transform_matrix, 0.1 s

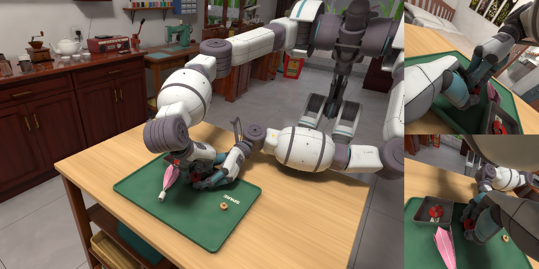R 804 -262 36, -10 -15 -98, -90 44 3, 20, tips 23 29 153, 23 84 154, 9 56 78. L 800 -258 19, 57 -69 -45, -77 -63 -1, 20, tips 25 -30 153, 24 -84 155, 9 -56 78. Camera 1335 80 548, -74 -46 -50, -54 84 3
right matrix: -0.430 -0.897 -0.102 0.804 -0.885 0.441 -0.147 -0.262 0.177 0.027 -0.984 0.036; gripper: 0.020; thumb: 0.023 0.029 0.153; index: 0.023 0.084 0.154; middle: 0.009 0.056 0.078
left matrix: 0.281 -0.773 0.569 0.800 -0.352 -0.635 -0.688 -0.258 0.893 -0.007 -0.450 0.019; gripper: 0.020; thumb: 0.025 -0.030 0.153; index: 0.024 -0.084 0.155; middle: 0.009 -0.056 0.078

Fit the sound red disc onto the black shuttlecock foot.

right matrix: -0.431 -0.897 -0.103 0.805 -0.885 0.442 -0.145 -0.262 0.176 0.029 -0.984 0.034; thumb: 0.023 0.028 0.153
left matrix: 0.293 -0.772 0.564 0.800 -0.355 -0.635 -0.686 -0.258 0.888 0.001 -0.460 0.010; gripper: 0.005; thumb: 0.028 -0.077 0.133; index: 0.032 -0.038 0.133
